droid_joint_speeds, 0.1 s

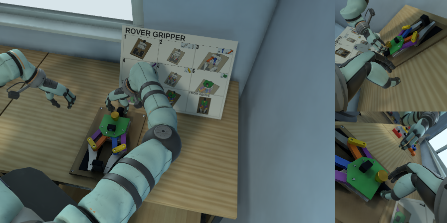R joints 86 19 -76 56 142 -79 -50, 501 74 71, -2 0 -100, -44 90 1, 34, tips 13 16 104, 18 64 105, 4 62 105. L joints 17 50 -5 134 96 -101 29, 381 218 105, -1 0 -100, -66 76 0, 24, tips 12 -21 104, 18 -58 105, 3 -57 105. Torso joints 243. Base. Camera 132 -392 785, 52 35 -78, 60 -80 4

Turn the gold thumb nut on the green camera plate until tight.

[0.00, -0.06, 0.00, -0.10, 0.01, -0.02, -0.03, 0.58, 0.000, 0.000, 0.000, 0.002, 0.011, 0.006, 0.000, 0.000, 0.000, -0.01, 0.00, 0.01, -0.01, 0.01, 0.01, -0.02, 0.70, 0.000, 0.000, 0.000, 0.000, 0.000, 0.000, 0.000, 0.000, 0.000, 0.000, 0.000, 0.000, 0.00]
